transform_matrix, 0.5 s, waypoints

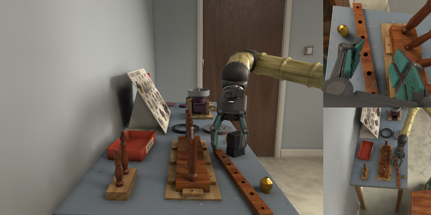R 627 -7 84, 20 62 -76, 95 -30 0, 60. Camera 759 611 321, 7 -98 -21, -100 -7 -3
matrix: 0.225 0.954 0.197 0.627 0.727 -0.299 0.618 -0.007 0.649 0.004 -0.761 0.084; gripper: 0.060

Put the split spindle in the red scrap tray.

matrix: 0.580 0.649 0.492 0.647 0.495 -0.761 0.419 -0.054 0.646 0.001 -0.763 0.129
